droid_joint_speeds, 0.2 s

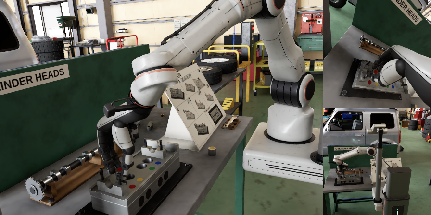R joints -68 29 87 -63 78 80, 419 537 118, 1 1 -100, 96 -27 0, 19, tips 21 44 177, 34 83 179, 9 86 178, -14 61 79, -31 59 72. Torso joints 459. Base. Camera -13 1051 476, 47 -83 -29, -88 -48 -6

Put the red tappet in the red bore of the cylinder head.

[-0.01, 0.11, 0.01, 0.00, -0.10, 0.12, 0.97, 0.000, 0.000, 0.000, 0.000, 0.000, 0.000, 0.000, 0.000, 0.000, 0.000, 0.000, 0.000, 0.000, 0.000, 0.000, 0.000, 0.000, 0.000, 0.00]
